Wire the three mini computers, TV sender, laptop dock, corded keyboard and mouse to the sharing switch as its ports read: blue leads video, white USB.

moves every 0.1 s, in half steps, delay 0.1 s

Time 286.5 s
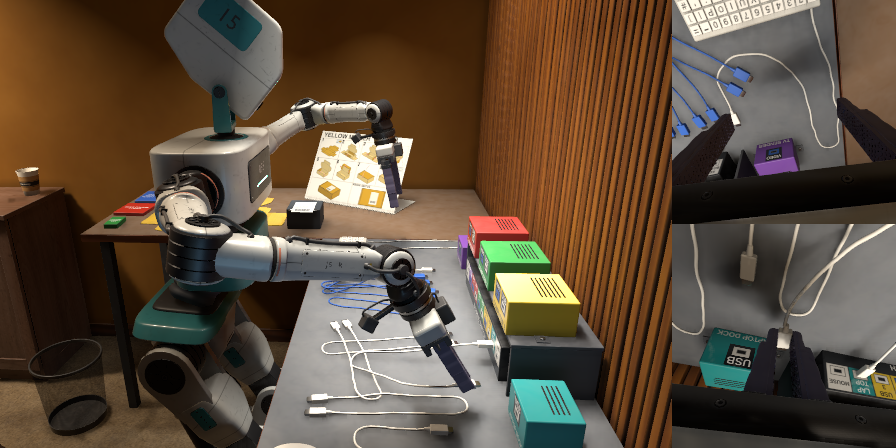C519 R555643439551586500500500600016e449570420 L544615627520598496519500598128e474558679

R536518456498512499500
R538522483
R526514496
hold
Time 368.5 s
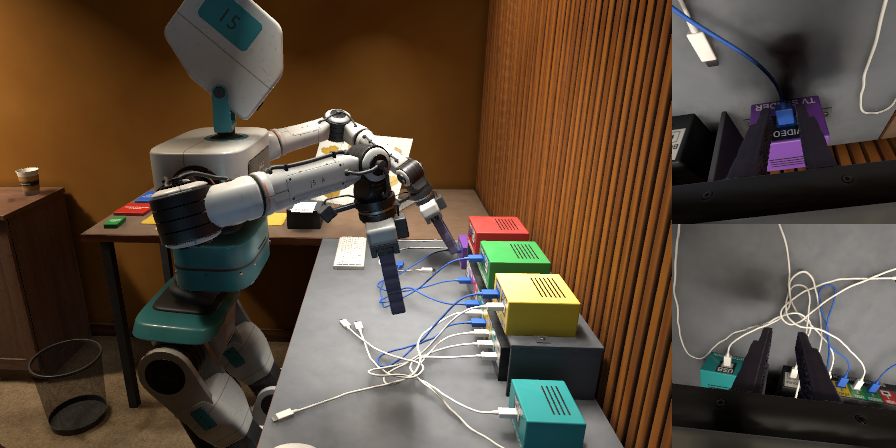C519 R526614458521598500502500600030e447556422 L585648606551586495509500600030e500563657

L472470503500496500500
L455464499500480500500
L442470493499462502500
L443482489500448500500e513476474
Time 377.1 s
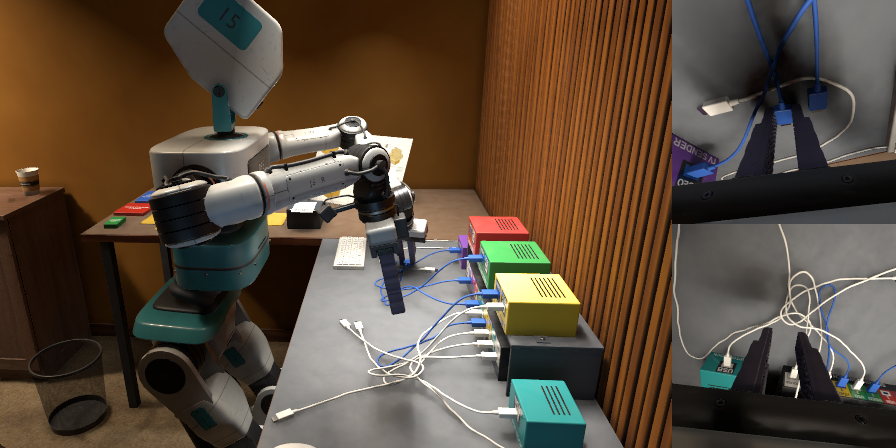C519 R525614458521598500502500600030e447556422 L550656604517586547406500535020e511566634

L502456499
L502430499
L502418494502504501500
L511426468502522501500e495460486
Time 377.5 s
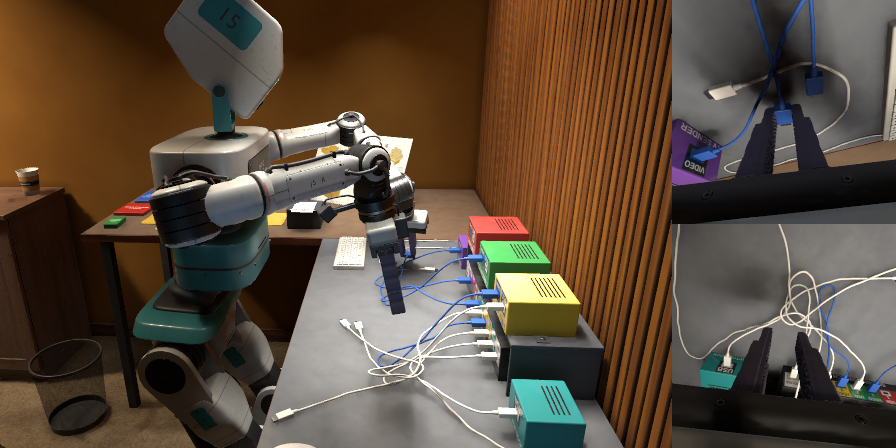C519 R526614458521598500502500600030e447556422 L551648604518587546406500535020e510561636

L519446437502540501500e500464469
L527468414502554499500e504478460
L532484403502562499500e507490458
L532490401501564498500e506494462
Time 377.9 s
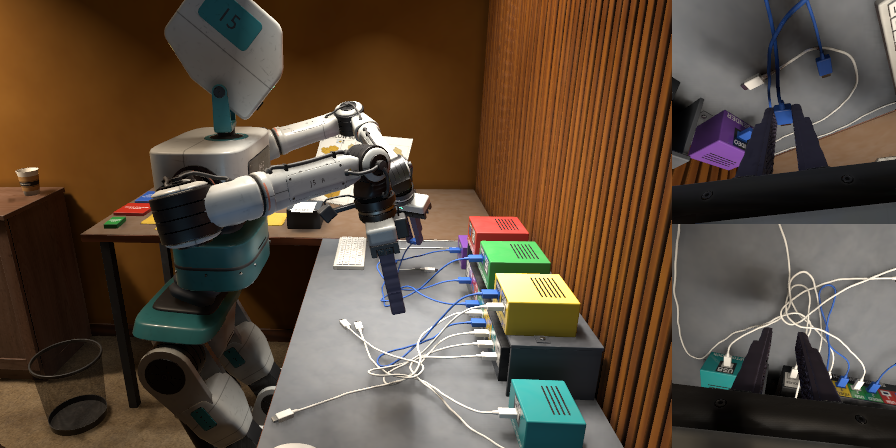C519 R525614458521598500502500600030e447556422 L555635592530586541419500559020e510554631

L531490398499564496500e504494468
L531488398499564496500e503496474
L531490398501564498500e502498476
L532490401501564498500
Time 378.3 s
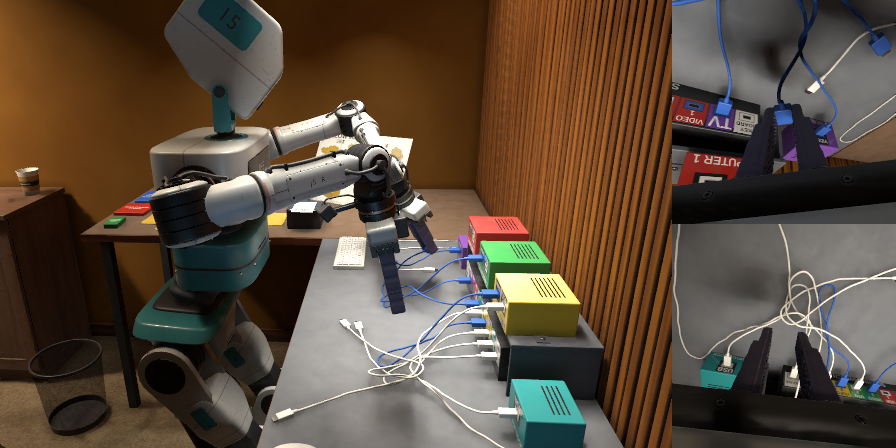C519 R526614458521598499502500600030e447556422 L561633570548585523456500590020e511553623

L532494403499562498500
L534512418499552498500
L537536437499540498500
L532554465499522498500
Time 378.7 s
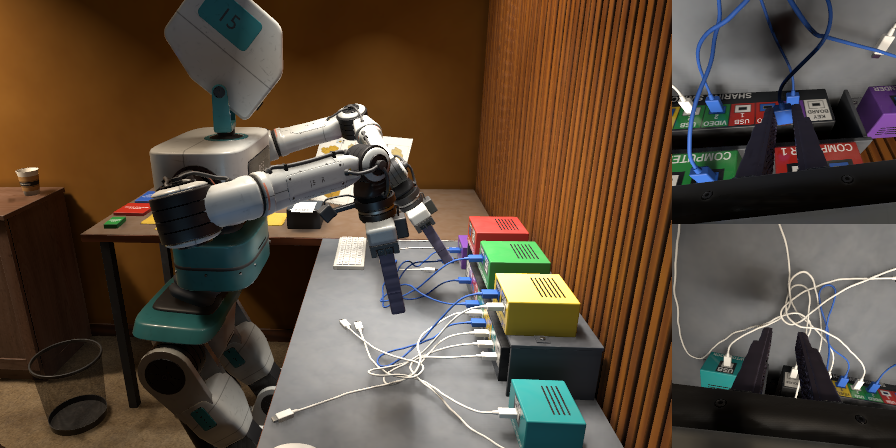C519 R525614458521598499502500600030e447556422 L569633549554584501499500600020e512556618

L526562488e506534483
L517558498
L508546500
L503524503500500500500
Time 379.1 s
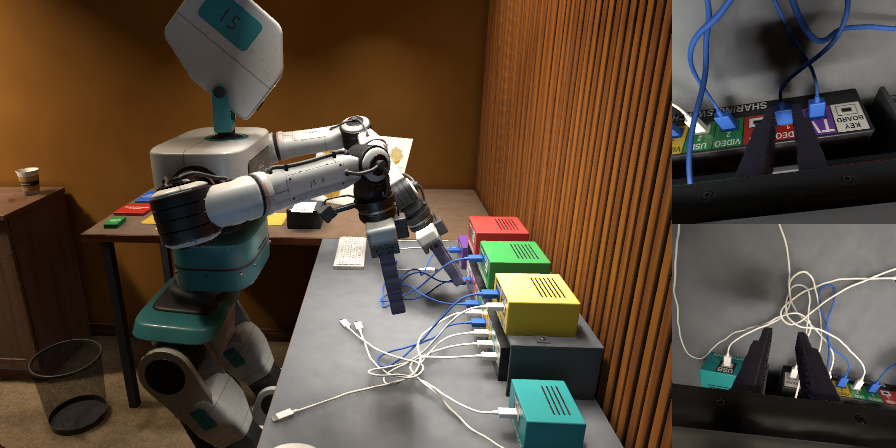C519 R526614458521598499502500600030e447556422 L575645544554584495509500600020e514564615

L499508502
hold
hold
L506498502
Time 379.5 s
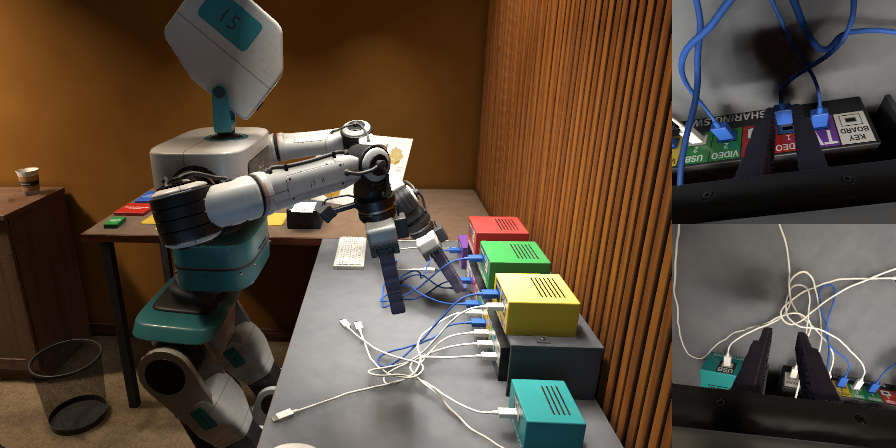C519 R525614458521598500502500600030e447556422 L575648545554584495510500600020e514566614

L514496502501500502500
L517498498
L515500498500500500500
L517496498499500498500
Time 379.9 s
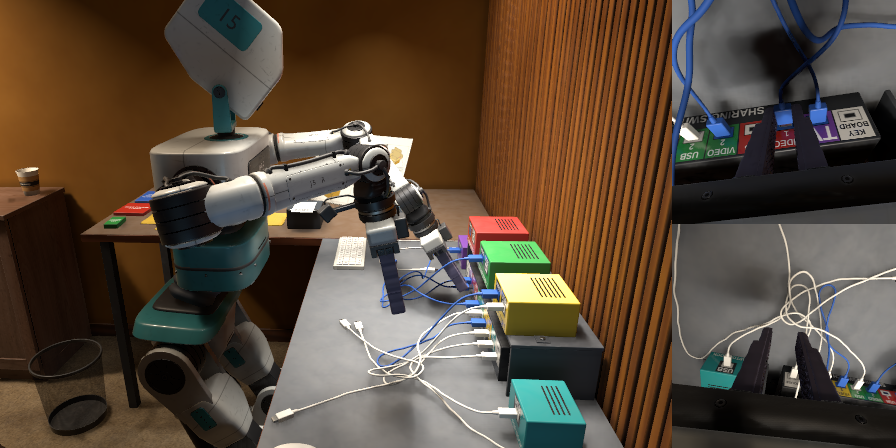C519 R526614458521598500502500600030e447556422 L577648545553585495510500600020e514566613

L519496499499500496500
L525494498
L530492497500500494500
hold
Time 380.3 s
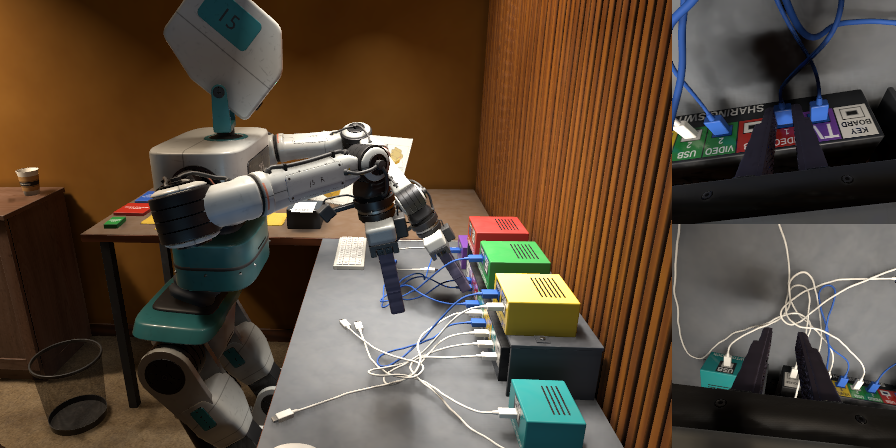C519 R525614458521598499502500600030e447556422 L579648544553585495510500600020e514567612

hold
hold
L515494500499500496500
L508496500499500498500
L504498501
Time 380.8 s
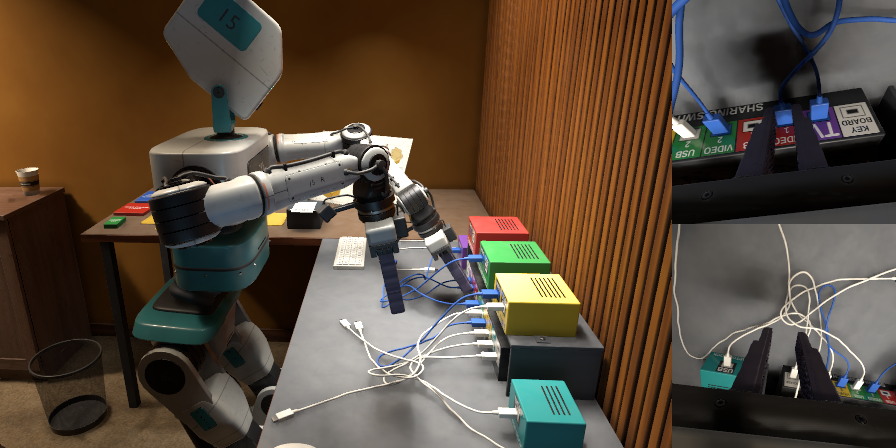C519 R525614458521598499502500600030e447556422 L579648544553585495510499600020e514567612

L499498502500500500510
L498498501
hold
hold
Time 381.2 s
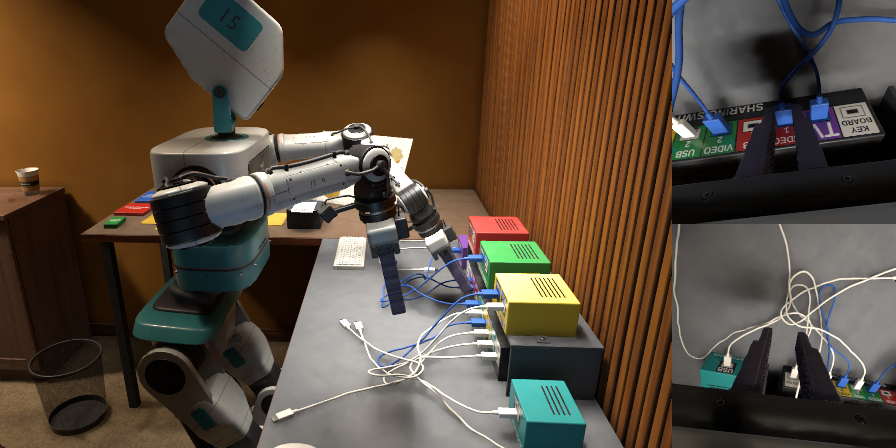C519 R526614458521598500502500600030e447556422 L579648544552585495510500600021e514567613

L500500500
hold
hold
hold
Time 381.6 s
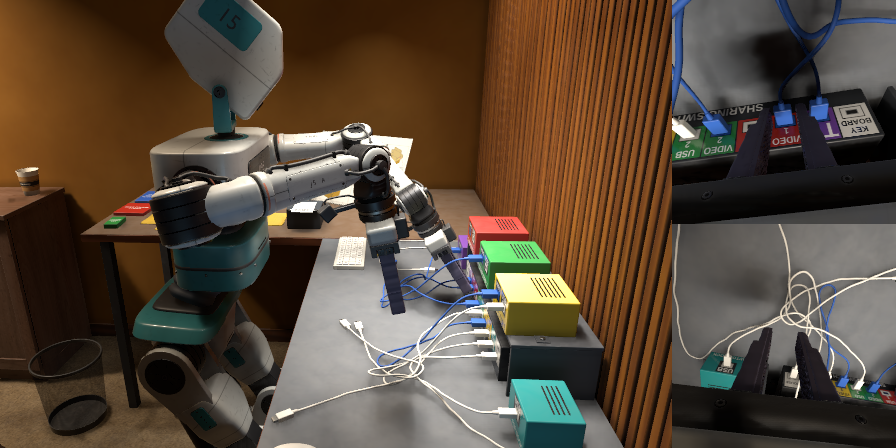C519 R525614458521598500502500600030e447556422 L579648544553585495510499600030e514567613

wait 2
L485482502e498480508
L471466509e496468524
L462464536499504502500e493462552
L460474566499508504495
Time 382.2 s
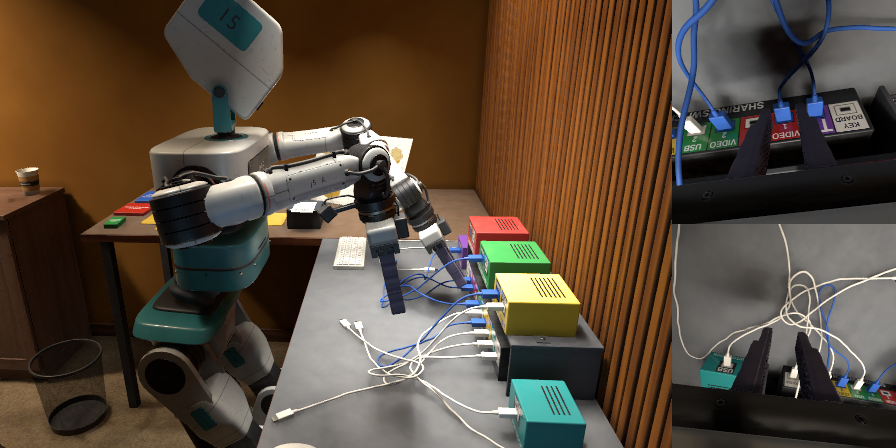C519 R525614458521598500502500600030e447556422 L575643546553585495510500599030e514564615

L461488593501510504500
L465500609500512506500
L468506614502514509500e461490618
L468506614502514507500e453492610
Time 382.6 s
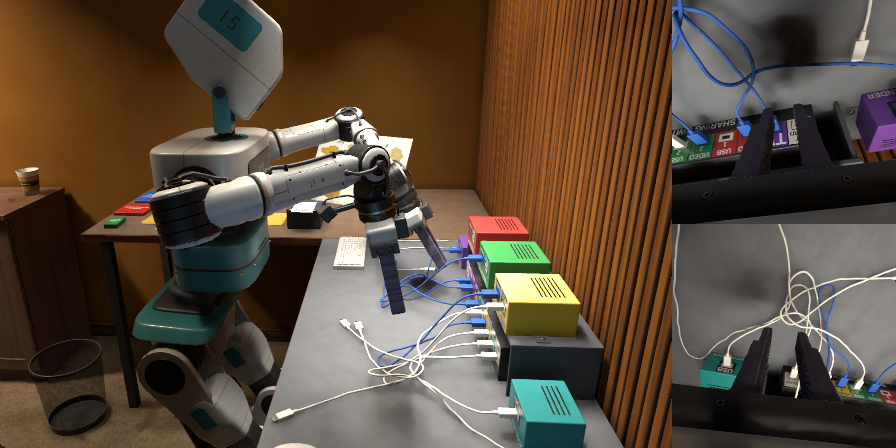C519 R526614458521598500502500600030e447556422 L567641567549586490518500598025e509559636

L470506608502512507500e446498604
L472508598500510506500
L480518569501508504500
L490526539501504502500
